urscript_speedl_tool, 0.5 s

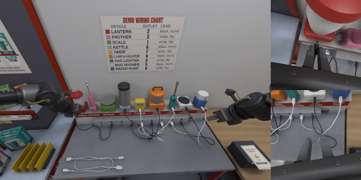R 383 448 381, -15 86 49, 96 0 29, 23. L -369 547 506, -3 86 50, 100 0 5, 10. Base. Head -3 36. Camera 694, 0 59 81, 100 0 0

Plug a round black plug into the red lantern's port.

speedl(in_tool([0.000, 0.000, 0.000, 0.00, 0.00, 0.00]), a=5) # right
rq_move(202) # right
speedl(in_tool([0.028, 0.000, 0.018, 0.00, 0.00, 0.00]), a=5) # left
rq_move(255) # left
set_base([0.000, 0.000, 0.002])
set_head([0.00, 0.00])
